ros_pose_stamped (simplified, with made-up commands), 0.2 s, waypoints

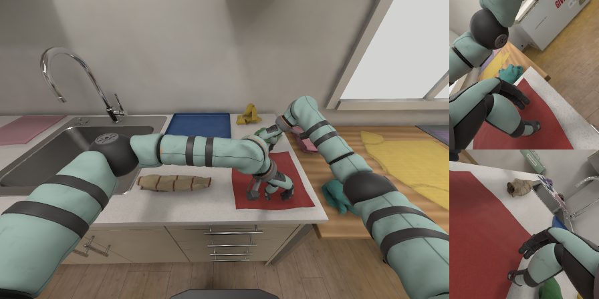R 597 -156 948, -1 3 -100, 0 100 3, 32, tips 13 17 105, 18 62 105, 3 62 105. L 389 -158 949, 0 -3 -100, -4 100 -3, 31, tips 13 -17 104, 18 -61 105, 4 -61 105. Base. Head 0 35. Camera 154 -1 1365, 73 0 -68, 0 -100 0
right_pose: {position: {x: 0.5968, y: -0.1561, z: 0.9483}, orientation: {x: 0.001, y: -1.000, z: -0.017, w: 0.005}}
right_gripper: {position: 0.0318}
right_thumb: {thumb_x: 0.0128, thumb_y: 0.0172, thumb_z: 0.1046}
right_index: {index_x: 0.0175, index_y: 0.0616, index_z: 0.1053}
right_middle: {middle_x: 0.0034, middle_y: 0.0616, middle_z: 0.1049}
left_pose: {position: {x: 0.3887, y: -0.1580, z: 0.9492}, orientation: {x: 0.020, y: -1.000, z: 0.013, w: 0.003}}
left_gripper: {position: 0.0312}
left_thumb: {thumb_x: 0.0129, thumb_y: -0.0174, thumb_z: 0.1045}
left_index: {index_x: 0.0175, index_y: -0.0611, index_z: 0.1052}
left_middle: {middle_x: 0.0036, middle_y: -0.0612, middle_z: 0.1051}
base: {forward: 0.0000, left: 0.0000, turn_left: 0.000}
head: {pan: 0.000, tilt: 0.611}

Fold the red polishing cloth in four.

right_pose: {position: {x: 0.5969, y: -0.1562, z: 0.9473}, orientation: {x: 0.005, y: -1.000, z: -0.015, w: 0.004}}
right_gripper: {position: 0.0326}
right_thumb: {thumb_x: 0.0127, thumb_y: 0.0174, thumb_z: 0.1046}
right_index: {index_x: 0.0175, index_y: 0.0613, index_z: 0.1054}
right_middle: {middle_x: 0.0034, middle_y: 0.0615, middle_z: 0.1049}
left_pose: {position: {x: 0.3880, y: -0.1612, z: 0.9475}, orientation: {x: 0.016, y: -1.000, z: 0.013, w: 0.001}}
left_gripper: {position: 0.0307}
left_thumb: {thumb_x: 0.0128, thumb_y: -0.0177, thumb_z: 0.1045}
left_index: {index_x: 0.0176, index_y: -0.0608, index_z: 0.1052}
left_middle: {middle_x: 0.0035, middle_y: -0.0611, middle_z: 0.1052}
base: {forward: 0.0000, left: -0.0006, turn_left: 0.001}
